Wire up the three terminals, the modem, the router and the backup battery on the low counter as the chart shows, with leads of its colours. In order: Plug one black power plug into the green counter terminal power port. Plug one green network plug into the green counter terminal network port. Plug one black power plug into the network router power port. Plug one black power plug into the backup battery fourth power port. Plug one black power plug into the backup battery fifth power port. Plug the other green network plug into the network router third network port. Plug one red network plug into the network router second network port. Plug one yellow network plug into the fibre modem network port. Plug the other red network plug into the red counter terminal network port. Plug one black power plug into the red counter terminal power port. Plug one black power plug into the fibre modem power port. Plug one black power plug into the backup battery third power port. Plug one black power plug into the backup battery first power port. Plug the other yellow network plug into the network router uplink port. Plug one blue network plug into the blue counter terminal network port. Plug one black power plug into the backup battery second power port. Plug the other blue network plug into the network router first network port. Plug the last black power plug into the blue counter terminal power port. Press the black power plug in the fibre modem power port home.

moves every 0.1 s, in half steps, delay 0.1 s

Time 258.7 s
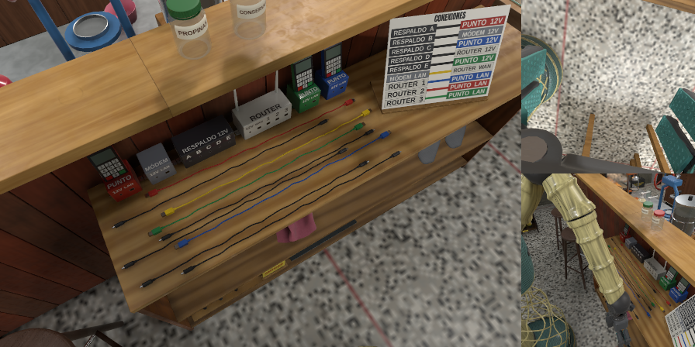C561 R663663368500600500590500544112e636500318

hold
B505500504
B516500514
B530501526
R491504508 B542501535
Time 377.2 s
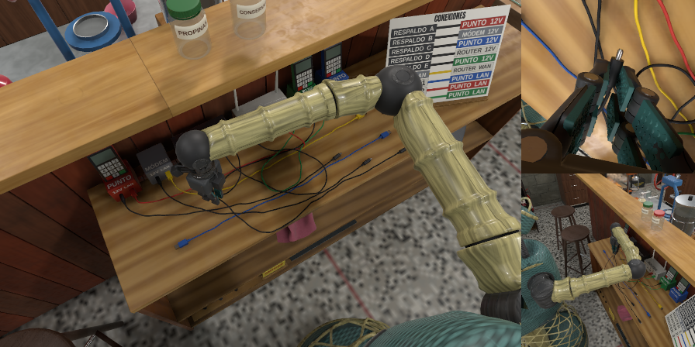C561 R460716354500600499547501588011e575655389

R516530575501564498500e531508509
R507528577502552501500e523512507
R499524577502536501500e512512503
R489524566500520500500e500514500
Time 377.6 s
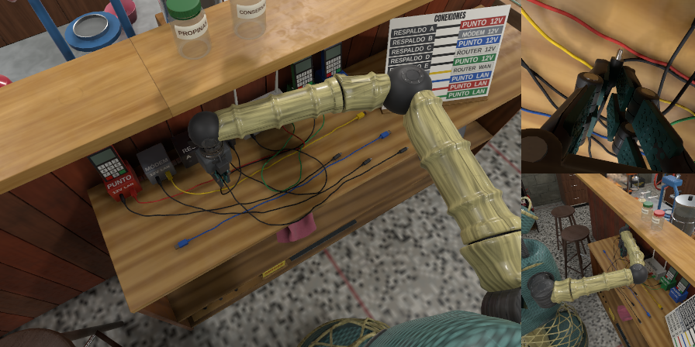C561 R462722372500600500582500558011e581658391

R484518554e488514499
R486510540
R490508526
R496506513502500501500
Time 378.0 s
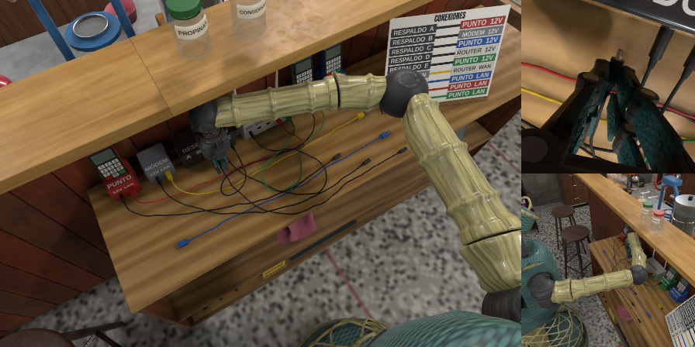C561 R460726384500600499587500550011e580660391

hold
hold
hold
hold
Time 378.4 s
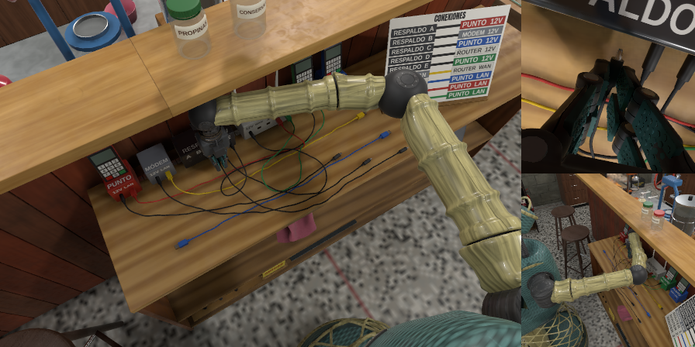C561 R459727386500600500587500550010e580661391

hold
R499500498
hold
R499500498
hold
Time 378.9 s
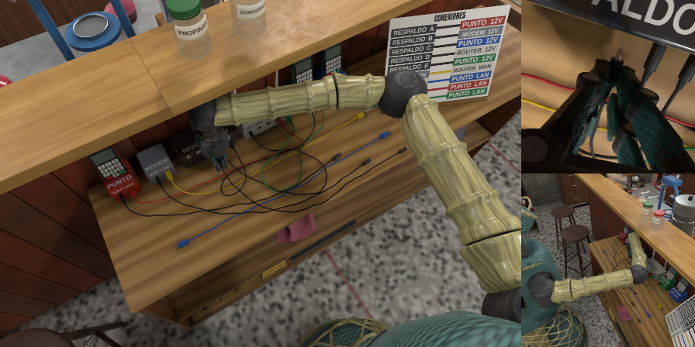C561 R459727386500600500587500550010e579661391

hold
hold
R493498504
R486498511502498501500
R486500513
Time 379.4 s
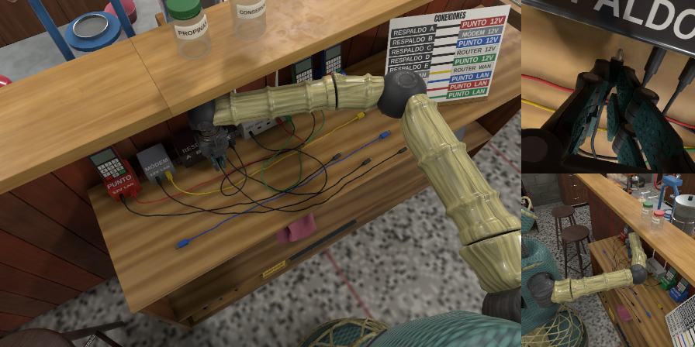C561 R458727386500600500586500550010e579660391

R490500514
R492500514e494510498
R492500514e494510498
R491498516
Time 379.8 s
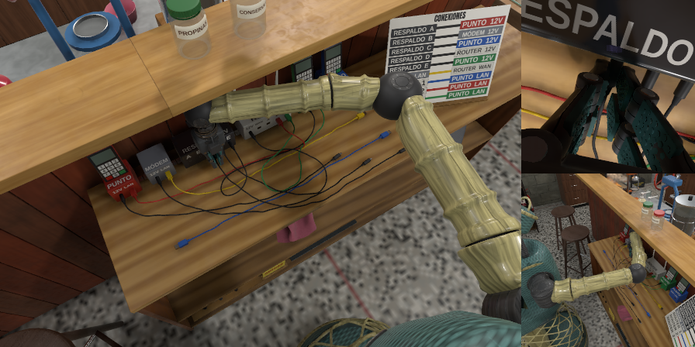C561 R456727389500600500586500551011e576661390

R491500518
hold
R495500509
hold
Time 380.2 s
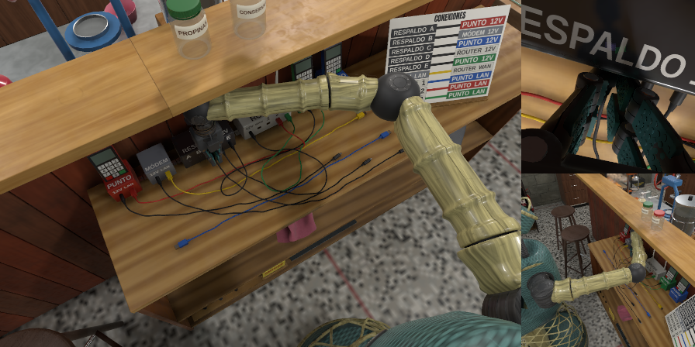C561 R455727391500600500586500551011e575661390

hold
R499500502
R503500497
hold
hold
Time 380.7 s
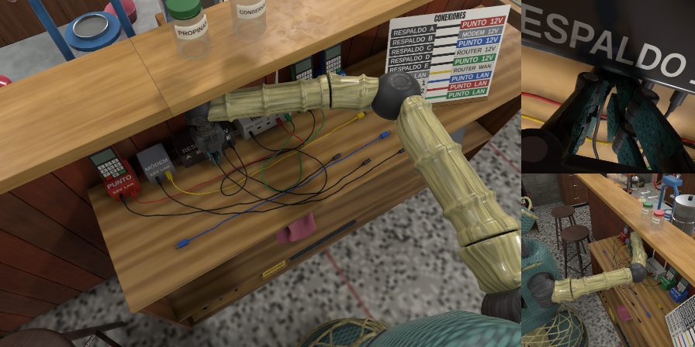C561 R455727391499600501586500551011e576661390

hold
R501498496498500499510
R501498498
hold
hold
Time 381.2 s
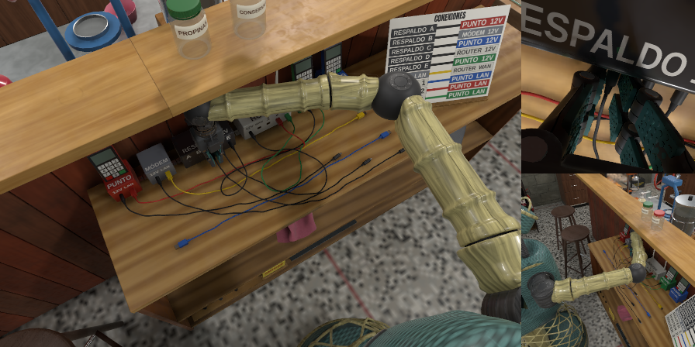C561 R455727390500600500586500551021e576661390

hold
hold
R501492496
R504476493
R521472479500506500500e519486506
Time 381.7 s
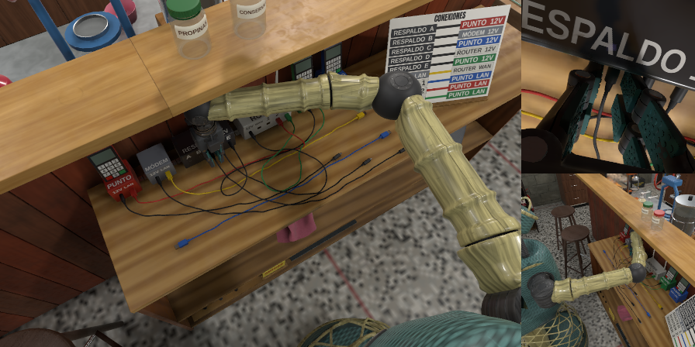C561 R455726390500600500586500551021e576661390

R542480456500512500500e540494512
R564488444500520500521e560490515
R582486439500530500500e572488517
R595480444499538498500e583486516
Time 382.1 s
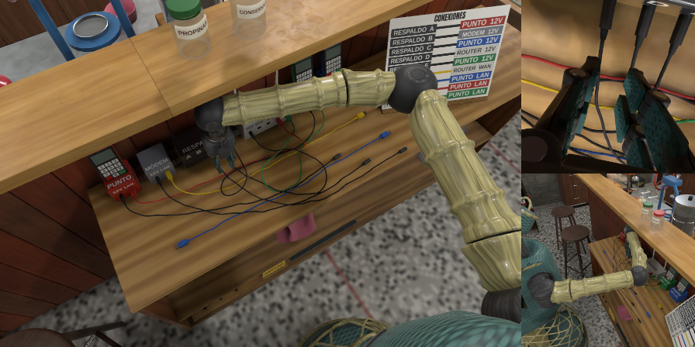C561 R466722381499600501592500540037e584658392

R605474460499544498500e596478513
R612474479498548499500e607480510
R614474496498550499500e615486506
R613482512497550497500e614492502
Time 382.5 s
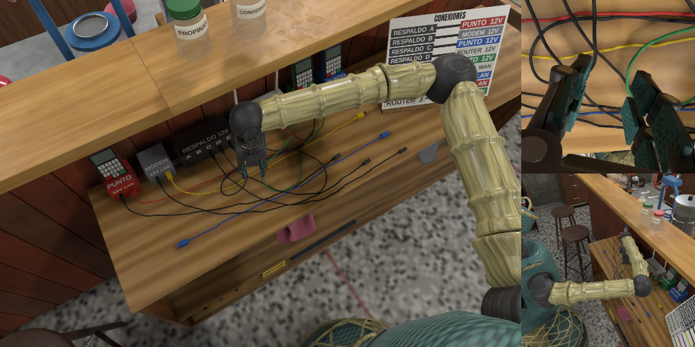C561 R490716374499600501600501507042e606654395

R610490530497548497500e613498498
R609496542499546498500e617500492
R609502546499544498500e612506487
R608508544499544498500e609510482
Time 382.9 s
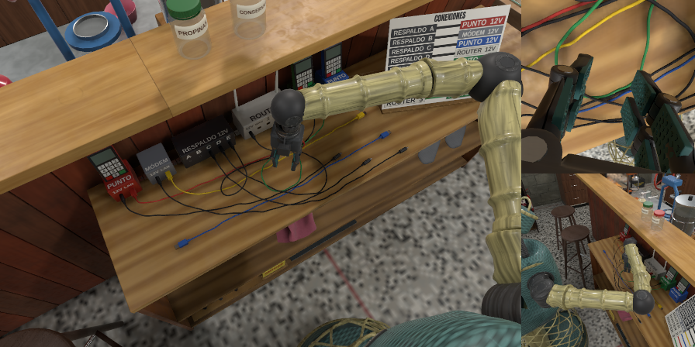C561 R514715381499600500596501472042e631653395

R607518540501544498500e607512477
R602524530501542498500e603516474
R590528520500538500500e587520473
R575528514500532500500e576518474
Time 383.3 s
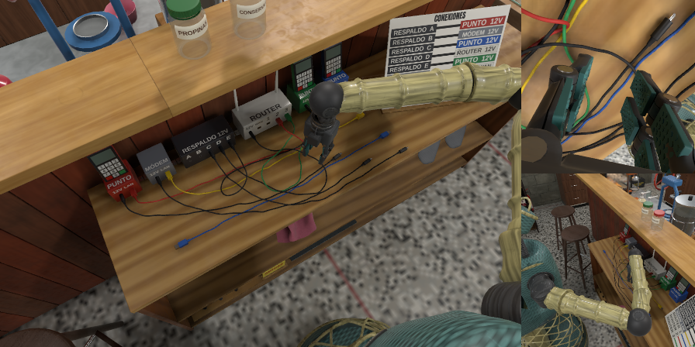C561 R537719389499600500582500442042e655656390

R562526510499526498500e561514478
R548518508499518498500
R532512505501512498500
R518506503500508500500
